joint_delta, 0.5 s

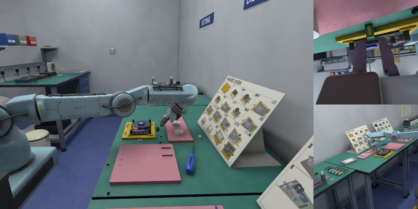R joints 67 86 -9 10 -44 165 -39, 363 -555 865, 11 64 -76, -99 17 0, 21. Torso joints 503. Base. Camera -508 -496 1219, 96 -3 -29, -3 -100 0

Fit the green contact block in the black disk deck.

R512507668493364476539500 T503
